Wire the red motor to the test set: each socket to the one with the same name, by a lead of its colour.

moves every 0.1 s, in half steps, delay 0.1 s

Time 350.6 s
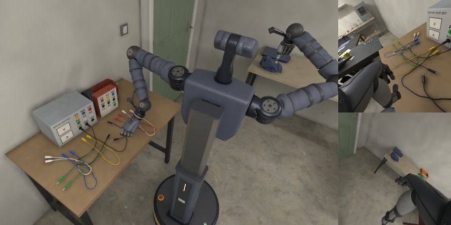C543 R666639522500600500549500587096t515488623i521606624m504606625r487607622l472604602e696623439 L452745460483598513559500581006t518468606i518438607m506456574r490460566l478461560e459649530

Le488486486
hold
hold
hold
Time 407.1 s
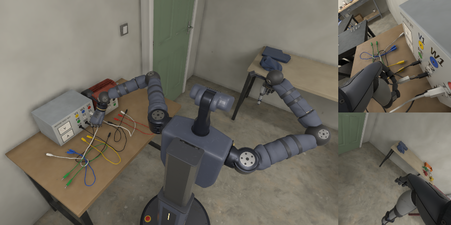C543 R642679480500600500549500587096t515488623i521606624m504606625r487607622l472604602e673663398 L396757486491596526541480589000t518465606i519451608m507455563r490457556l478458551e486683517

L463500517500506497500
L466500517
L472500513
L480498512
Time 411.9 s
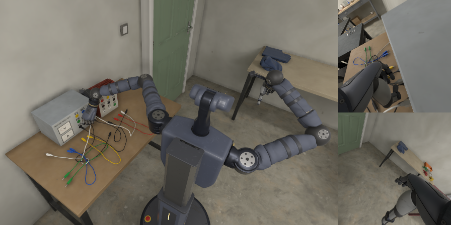C543 R642679480500600500549500587096t515488623i521606624m504606625r487607622l472604602e673664398 L384757493493596526542480588006t518468607i518438608m506457574r490460566l479461560e476687515

L504486498t499508500i499492500
L511474493t497513500i498486500
L520470485498490499500t498513500
L527474476497480500500e519496505
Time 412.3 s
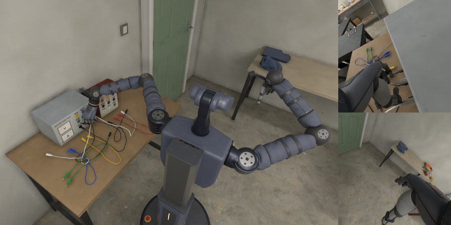C543 R642679480500600500549500587096t515488623i521606624m504606625r487607622l472604602e673664398 L386753492493596525542480589021t516478607i516427608m506457574r490460566l479461560e477686516

L521480458496470499500e509498502
L511490445496466499500t501501500
L500496439494464498500
L496496438494464498500
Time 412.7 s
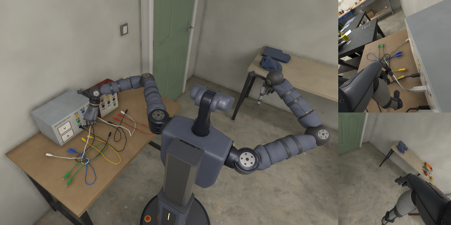C543 R642679480500600500549500587096t515488623i521606624m504606625r487607622l472604602e672664398 L389750481488597520518483597028t516483607i516424608m506457574r490460566l479461560e477687516

L492498437494462498500
L490498438493462499500t501495500i501505500
L490498438493464499500t501487500i501512500e454510484
L492500437496464499500i501512500
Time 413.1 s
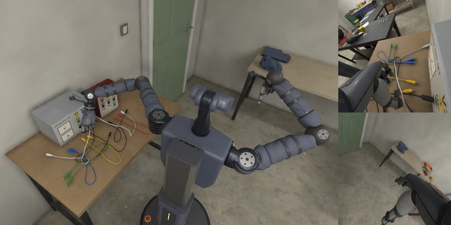C543 R642679480500600500549500587096t515488623i521606624m504606625r487607622l472604602e672664398 L387749469484598512493487599024t517480607i516427608m506457574r490460566l479461560e471690514

L492500437496464499500i501505499
L490500438496464499500t500497499i500504499
L489498440496464499500t500497499i500503500
L490498438493462499500t500501498i501508498m500500499r500500499l500500499
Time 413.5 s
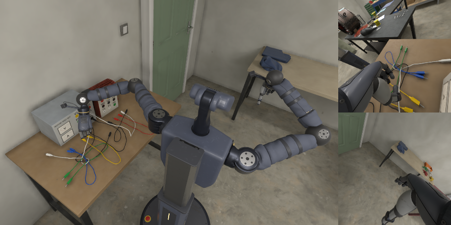C543 R642679480500600500549500587096t515488623i521606624m504606625r487607622l472604602e673663398 L385749454483598503464491593007t517469606i518437608m506457574r490460566l479461560e458692508

L492498437493462499500t500502500i500501500m500500501r500500501l501500500
L489500437496464499500t501496498i501505498m499500500r500500499
L489500437496464499500t502487495i502510495m500500497r500500497l500499498
L490500438496464499500t500499500i500501500m500499500r499500500l499500500
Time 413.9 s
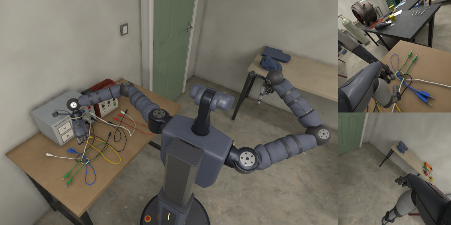C543 R642679480500600500549500587096t515488623i521606624m504606625r487607622l472604602e673663398 L383749442484599495442494582003t518467605i519442606m506457574r490460565l479461559e450694502

L490502438493464499500i499494503m500500501r500500502l500500501
L490506438493464499500m500500502r500500502
L489518437496466499500t500503502m500500501
L490534436497468500500t500501501
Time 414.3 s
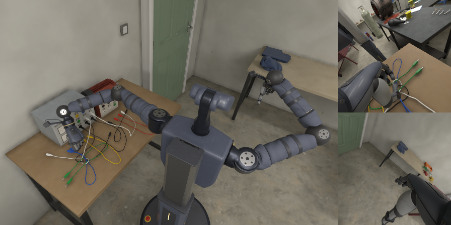C543 R642679480500600500549500587096t515488623i521606624m504606625r487607622l472604602e673663398 L381751426487598486421498561005t518468606i518438608m506456574r490460566l479461560e436694489

L490556438497474500500
L491572444497482500500
L494572457497486500500
L495562468497488500500
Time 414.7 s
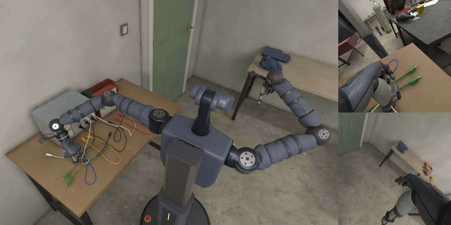C543 R642679480500600500549500587096t515488623i521606624m504606625r487607622l472604602e673663398 L379764414490598482412500548006t518468606i518438608m506456574r490460566l479461560e427694476

L496546479498492499500
L497532485500494500500
L499516492
hold
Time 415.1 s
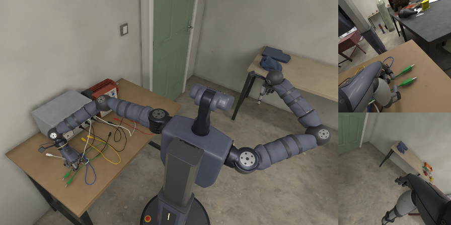C543 R642679480500600500549500587096t515488623i521606624m504606625r487607622l472604602e673663398 L378772411491598481410500543006t518468606i518438608m506456574r490460566l479461560e423694469

hold
hold
hold
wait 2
L502498501
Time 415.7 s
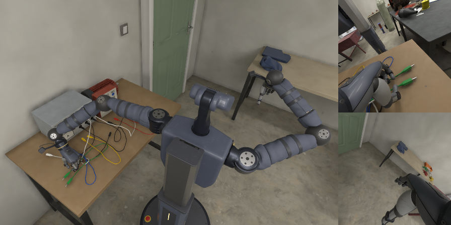C543 R642679480500600500549500587096t515488623i521606624m504606625r487607622l472604602e673663398 L378772411491598481410500543006t518468606i518438608m506456574r490460566l479461560e423694469

hold
hold
hold
L497502497500494500500t500501500i500498500
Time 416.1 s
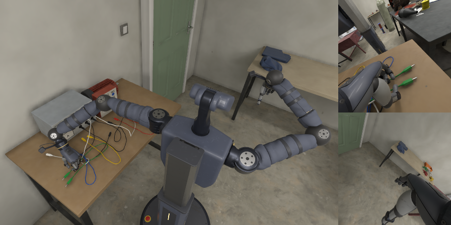C543 R642679480500600500549500587096t515488623i521606624m504606625r487607622l472604602e673663398 L378772411491598481410500543006t518468606i518438608m506456574r490460566l479461560e424694469

L495504496500486500500
L495508493500480500500
L495510493500476500500t500501500
L493512492500472500500
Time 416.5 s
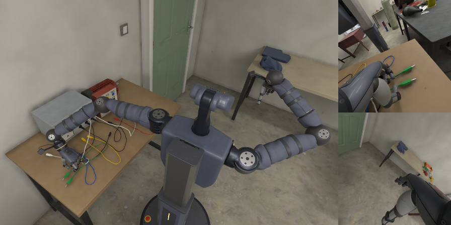C543 R642679480500600500549500587096t515488623i521606624m504606625r487607622l472604602e673663398 L378773410493598480406500535008t518469606i518436608m506456574r490460566l479461560e422695465

L492514494500470500500
L492518494500474500500
L494520495502482501500
L497520497
